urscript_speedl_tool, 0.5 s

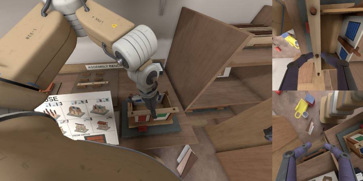R 383 263 48, -1 100 -1, -90 0 43, 34, tips 0 -25 146, 0 25 147. L 80 389 201, 26 97 1, -9 1 100, 18, tips 0 16 145, 0 -18 146. Base. Head 25 50. Camera 550, 0 77 64, 100 0 0

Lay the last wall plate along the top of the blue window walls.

speedl(in_tool([0.000, -0.001, 0.000, 0.00, 0.00, 0.00]), a=5) # right
rq_move(186) # right
set_thumb([0.000, 0.000, 0.000]) # right
set_index([0.000, 0.000, 0.000]) # right
speedl(in_tool([0.001, 0.030, -0.072, 0.00, 0.02, 0.00]), a=5) # left
rq_move(198) # left
set_thumb([0.000, 0.015, 0.000]) # left
set_index([0.000, -0.009, 0.001]) # left
set_base([0.000, 0.000, 0.000])
set_head([0.00, 0.00])
